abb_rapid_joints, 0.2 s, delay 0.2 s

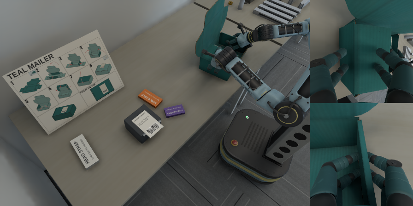R joints -9 19 -41 108 -33 -65 149, 432 -132 786, 71 -15 -69, -13 -99 7, 3, tips 19 -9 127, 19 10 128, -19 12 129, -19 -7 126. L joints -8 24 -12 115 53 -69 113, 419 110 851, 30 -62 -72, 0 -76 65, 55, tips 19 36 131, 19 -36 131, -19 -36 131, -19 36 131. Torso joints 747. Base. Camera 221 946 1619, 33 -48 -81, -83 -56 -1
T_ROB_R: MoveAbsJ [-8.7,18.7,-40.7,108.4,-32.6,-65.1,148.7], vmax, fine, tool0;
T_ROB_R: g_MoveTo 2.9;
T_ROB_R: Set_thumb [19.0,-9.0,126.8];
T_ROB_R: Set_index [18.6,10.2,128.4];
T_ROB_R: Set_middle [-18.6,11.6,128.8];
T_ROB_R: Set_ring [-18.6,-7.2,126.2];
T_ROB_L: MoveAbsJ [-7.8,23.8,-11.7,114.6,53.0,-69.1,113.3], vmax, fine, tool0;
T_ROB_L: g_MoveTo 55.4;
T_ROB_L: Set_thumb [18.9,35.8,131.2];
T_ROB_L: Set_index [18.6,-35.7,130.9];
T_ROB_L: Set_middle [-18.6,-35.7,131.0];
T_ROB_L: Set_ring [-18.6,36.1,131.3];
Set_torso [746.5];
Set_base [0.0,0.0,0.0];

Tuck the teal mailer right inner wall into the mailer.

T_ROB_R: MoveAbsJ [-8.6,18.5,-40.9,108.1,-33.5,-64.9,149.1], vmax, fine, tool0;
T_ROB_R: g_MoveTo 0.0;
T_ROB_R: Set_thumb [19.2,1.2,122.6];
T_ROB_R: Set_index [18.6,-16.6,110.4];
T_ROB_R: Set_middle [-18.6,-16.1,110.8];
T_ROB_R: Set_ring [-18.6,16.7,110.2];
T_ROB_L: MoveAbsJ [-10.5,20.0,-21.1,121.2,21.6,-67.1,124.1], vmax, fine, tool0;
T_ROB_L: g_MoveTo 43.4;
T_ROB_L: Set_thumb [18.9,33.9,131.1];
T_ROB_L: Set_index [18.6,-33.4,130.8];
T_ROB_L: Set_middle [-18.6,-33.8,130.9];
T_ROB_L: Set_ring [-18.6,33.1,131.2];
